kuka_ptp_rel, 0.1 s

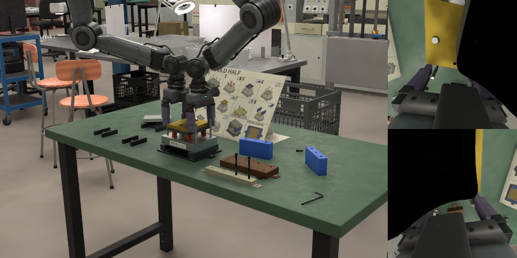R joints -8 49 -59 110 -33 -62 21, 134 -223 114, -1 -6 -100, 97 -23 0, 94. L joints 5 1 -72 79 -24 -81 -8, 168 -96 112, 1 6 -100, -97 23 0, 94. Torso joints 766. Base. Camera -1391 -1053 622, 83 47 -29, 49 -87 -2

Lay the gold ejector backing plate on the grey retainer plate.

R: PTP_REL {A1 -0.16, A2 0.22, A3 0.48, A4 -0.06, A5 -0.95, A6 -0.19, A7 0.36}
R: GRIP(94.0)
L: PTP_REL {A1 -0.03, A2 0.29, A3 0.19, A4 0.12, A5 -0.05, A6 -0.41, A7 0.01}
